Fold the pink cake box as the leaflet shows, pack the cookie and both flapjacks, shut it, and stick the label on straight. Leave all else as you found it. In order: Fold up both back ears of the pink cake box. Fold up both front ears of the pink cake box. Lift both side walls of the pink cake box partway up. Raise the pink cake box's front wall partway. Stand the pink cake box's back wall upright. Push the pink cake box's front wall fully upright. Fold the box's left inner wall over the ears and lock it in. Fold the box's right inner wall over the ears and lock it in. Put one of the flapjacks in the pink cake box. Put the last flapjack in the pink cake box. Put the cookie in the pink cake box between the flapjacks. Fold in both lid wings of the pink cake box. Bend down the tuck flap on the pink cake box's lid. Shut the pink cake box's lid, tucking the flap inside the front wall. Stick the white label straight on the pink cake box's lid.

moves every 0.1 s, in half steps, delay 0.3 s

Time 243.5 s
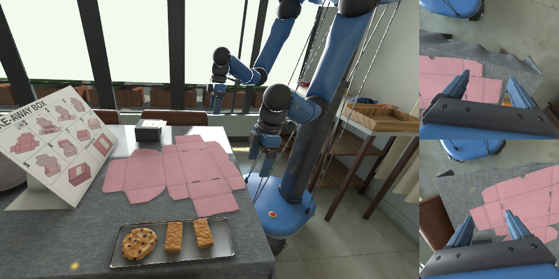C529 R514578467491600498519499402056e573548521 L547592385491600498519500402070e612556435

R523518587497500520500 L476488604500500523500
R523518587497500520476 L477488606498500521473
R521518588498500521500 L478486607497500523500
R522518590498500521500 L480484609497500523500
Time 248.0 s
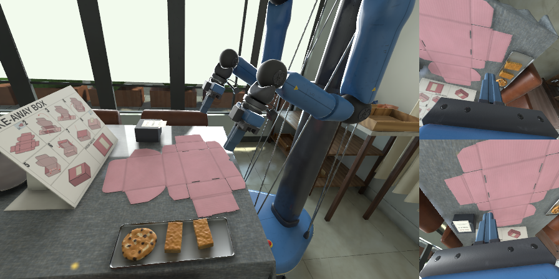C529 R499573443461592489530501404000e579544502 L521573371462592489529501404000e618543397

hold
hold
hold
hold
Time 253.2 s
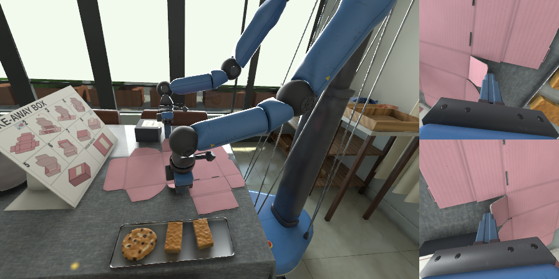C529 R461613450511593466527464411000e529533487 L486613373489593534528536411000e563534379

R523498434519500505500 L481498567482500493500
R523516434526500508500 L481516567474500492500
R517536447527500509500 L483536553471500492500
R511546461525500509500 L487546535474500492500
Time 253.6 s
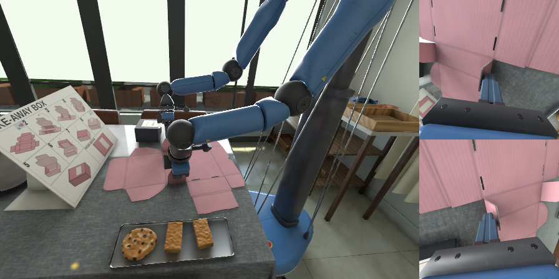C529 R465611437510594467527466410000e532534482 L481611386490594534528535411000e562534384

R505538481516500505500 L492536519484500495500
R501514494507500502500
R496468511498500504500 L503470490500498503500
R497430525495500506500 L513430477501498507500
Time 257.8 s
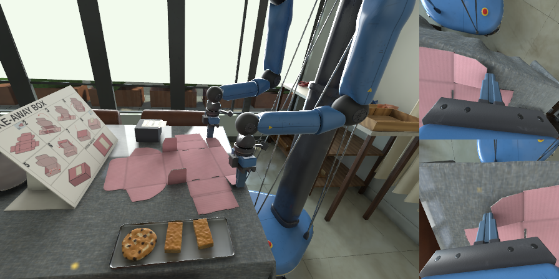C529 R510615471495599516529517406000e581544502 L538615384505599485530484406000e614544393

R493528518480500493500 L505528481520500507500
R495528519477500493500 L507528480523500507500
R499524508473500491500 L504524495529500508500
R504518492467500490500 L497518510531500511500
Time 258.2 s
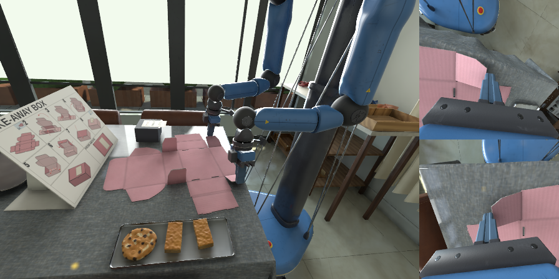C529 R510615472495599514529515406000e581544502 L538615383504599486530485406000e614544393

R507500482467500490500 L495500516531500511500
R507480480470500490500 L493480520532500508500
R506472475467500490500 L492472526533500510500
R510476470464500490500 L490474530534500512500
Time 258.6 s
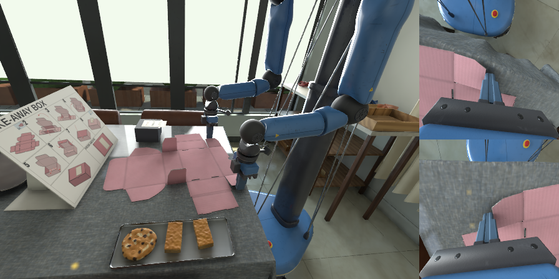C529 R510619472503599490529489405000e583544499 L538619383497599511530511405000e616544396

R512478460467500490500 L488478540534500512500
R516480449471500489500 L484482551530500510500
R516480445488500494500 L482480555512498503500
R519484440504500502500 L481484560496498498500
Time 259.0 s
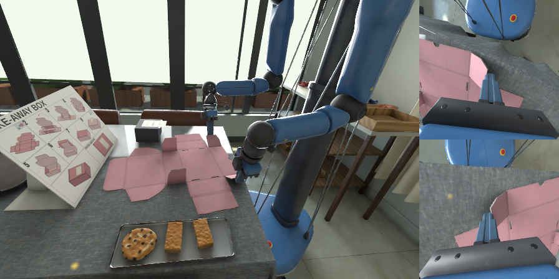C529 R512613466510593466528464411000e583544498 L536613389489593535528536411000e615544398

R523500434518500507500 L481500567481500495500
R523518434526500508500 L481518567474500492500
R517536447527500509500 L483536553473500491500
R511546461523500507500 L487544535477500493500
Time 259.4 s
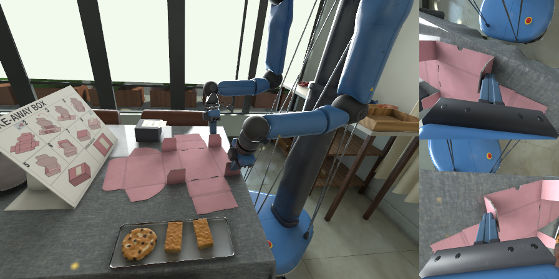C529 R516610453510594467528466410000e584544501 L532611402490594533529535411000e616544395

R505536481514500505500 L492536519485500497500
R502512496505500504500 L496514505
R497466512499500506500 L504464489499500506500
R490422526495502509500 L506422472499498511500
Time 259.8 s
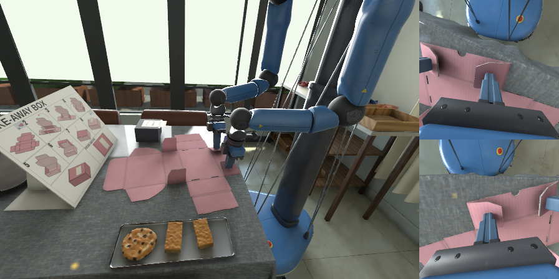C529 R518619444505599484529483406000e578544501 L529619411495599516530517406000e610544392

R470412536497502512500 L496414452494498512500
R449428545503502513500 L484428434489498509500
R433460557509500511500 L478458416487498503500
R425488566514500505500 L477488402488500497500
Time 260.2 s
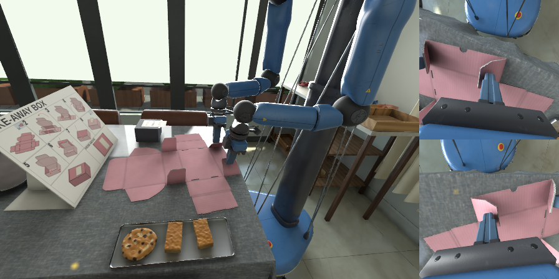C529 R515606449498598483529484406000e583544504 L529606405488598513530516406000e616544392

R423502574516500501500 L479502395487500493500
R423506580516500501500 L483506389485500491500
R424512581516500501500 L486510390487500493500
R426520580514500499500 L487518391488500491500
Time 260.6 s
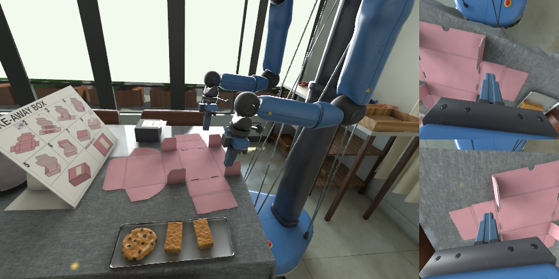C529 R500601463493599490530493405000e578544499 L525601385489599504531507405000e610544394

R432532573512500496500 L486532400491500489500
R440542564511500494500 L486544413496500488500
R457544546508500494500 L491544439498500491500
R477536526504500495500 L496536465501500494500
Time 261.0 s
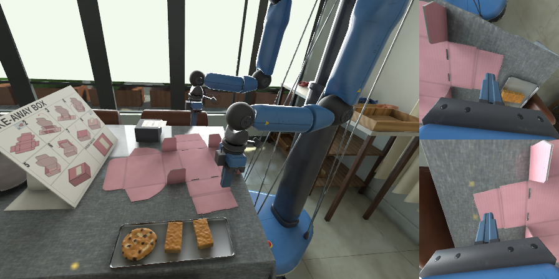C529 R484606480495600500530501404000e565544495 L522606362496600497531498405000e599544391

R491520512 L499520486500500497500
hold
L503500500
hold
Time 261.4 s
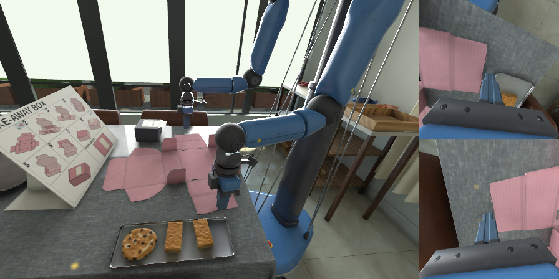C529 R478613486499600503530503405000e557543494 L520614353501600497531497405000e591544388

L500500500
hold
R497500500
L499500498
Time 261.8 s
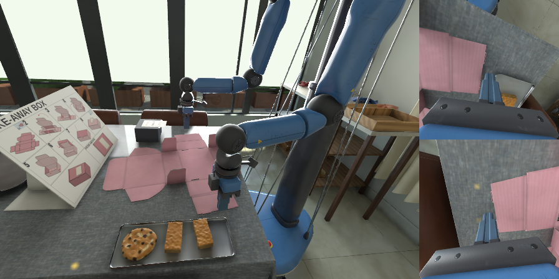C529 R478613487498600503530503405000e557543494 L520614353501600497531497405000e591544388

R500500500
hold
hold
R500522500 L497520502
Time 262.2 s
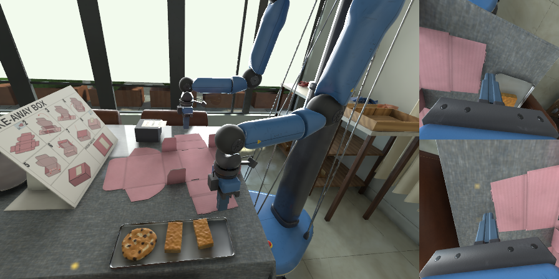C529 R477614487498600503530503405000e557543494 L520614353501600497531497405000e591544387

R500542500 L495540504
R500538500 L494538502500502500500
R499524498 L497524502
R501510492 L497512510
R506502485 L495502514
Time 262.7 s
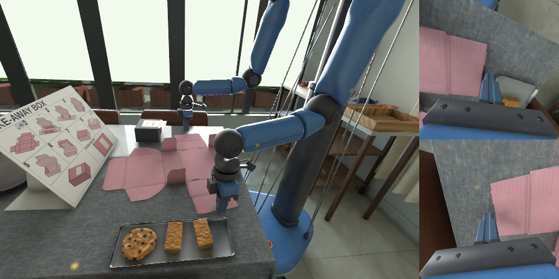C529 R478619487499600503530503405000e556543494 L519619353501600497530497405000e589543387

R504500489503500500500 L497500512499500498500
R502496493506500501500 L498496507496500498500
R501482492510500503500 L499482508490500497500
R503468490516500505500 L497468510484500495500
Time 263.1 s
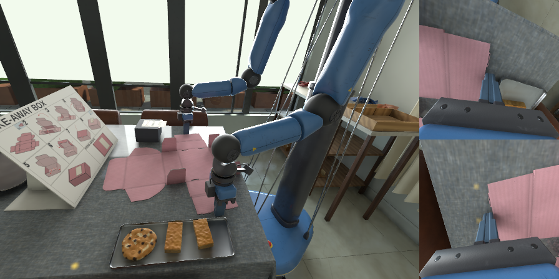C529 R478621485498600504530504405000e556543494 L518621354501600496530496405000e589543387

R507460487523500507500 L498460514475500491500
R509458483530500510500 L496458518470500490500
R507460477533500510500 L493460523467500490500
R506468478526500508500 L493468523473500491500
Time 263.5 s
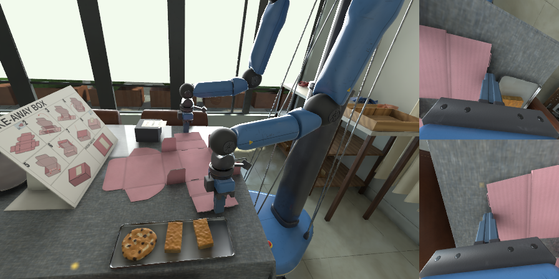C529 R478617484495599516529517406000e558544493 L518617355505599485529484406000e590543389

R501492494503500500500 L496490505499500498500
R495516514477500493500 L503516485525500509500
R493528520464500490500 L507528480535500513500
R495530516463500488500 L505530484537500512500
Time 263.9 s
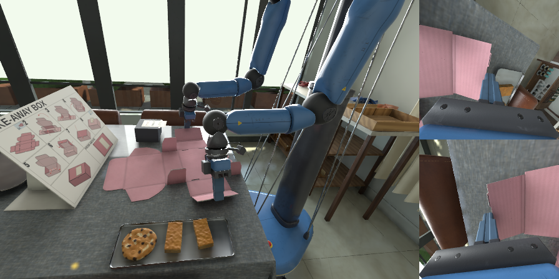C529 R479609481488592537527538412000e559544491 L517609358512592463527462412000e589543391

R495534514464500490500 L505534486536500510500
R496534511467500490500 L503534488533500510500
R499522506481500495500 L502522493519500508500
R498506501
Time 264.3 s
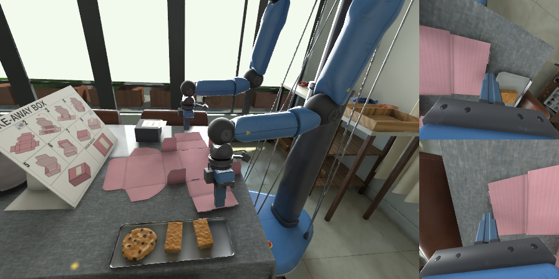C529 R478614485495599516529517406000e558544493 L518614355505599485529484406000e590544389

L501500502500500500500
R500498500500500500500
R502500499497500500500 L501500502503500500500
R502506493489500496500 L499506508511500504500
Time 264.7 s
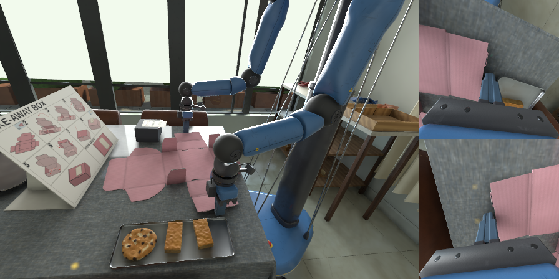C529 R477619486499600500530500404000e555543494 L519619353500600500530500405000e589543387

R502506486480500493500 L497508512519498505500
R501488489480500493500 L497488512519498505500
R504466489484500495500 L497464512518500507500
R508442478478500494500 L494442522523500507500
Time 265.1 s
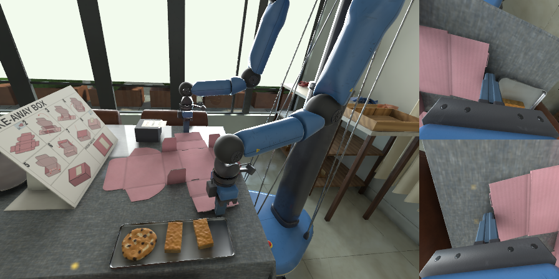C529 R478620485502600494530494405000e554543495 L519620355498600506530506405000e589543386

R514430466470500490500 L491430535530500510500
R517432454462502494500 L487430548533500517500
R519438443459504496500 L482438559536496520500
R523448432463504498500 L480448569530494520500
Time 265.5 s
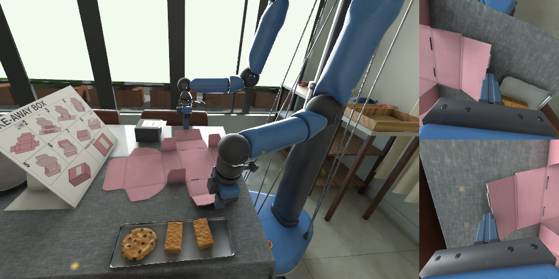C529 R479611481506597478529477407000e554543496 L517611358493597522530523407000e590543385

R524460426471504502500 L476460574522496518500
R527472421485506507500 L476472580508496514500
R526480419499506508500 L475480582496494508500
R527492421511504511500 L477490581484494505500
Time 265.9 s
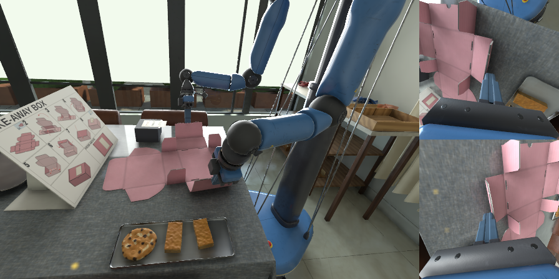C529 R483598469507588453526453416000e560544496 L514598371479588543527547416000e595544388

R524500426518504517500 L478500573477496503500
R518504445514502512500 L482502555482498499500
R510502470509500505500 L490502530490500497500
R494498515503500498500 L503498485498502497500
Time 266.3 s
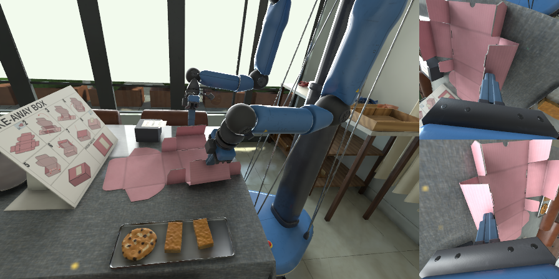C529 R488595451498589455527457414000e568545495 L508595388472589536527543414000e601545392

R482492555499498493500 L516492445504502495500
R476494574502496493500 L522494427502502493500
R476502574509496495500 L524502423497502492500
R475508575516498498500 L524508423489502489500
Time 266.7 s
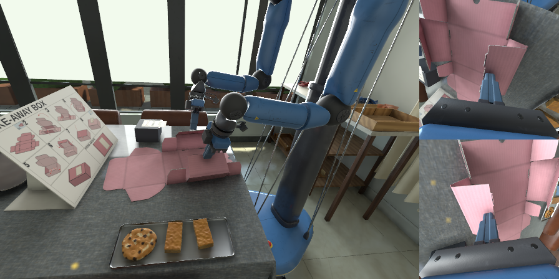C529 R489595449495592461527463411000e567544495 L508595390474592530528536411000e600545392

R476510580524498499500 L526510422481502485500
R471502590534498504500 L530504411469502483500
R471488590540500509500 L529490407462502484500
R488458540531500511500 L513462452468500492500
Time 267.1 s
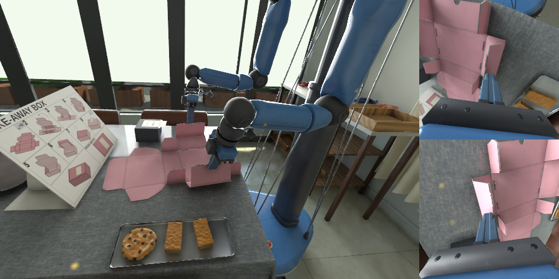C529 R484595466499595469528470409000e563544495 L513595374481595525529530409000e596544390

R507432477518500514513 L499440508480500500510
R523438434505500514500 L488442547488500504507
R530462411500500510524 L482456565493500508510
R529488397 L487478565496500511500
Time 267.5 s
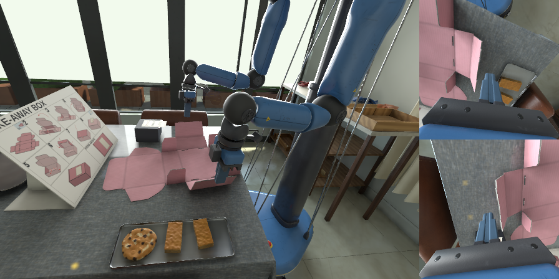C529 R480589478493599491530494405000e563544495 L516590361489599504530507405000e596544390

R526506389501500502536 L498496562495500514505
R524516390503500498500 L519510561492500519500
R523522396505500496525 L542518558490500523517
R520526414505500496500 L557522554490500526500
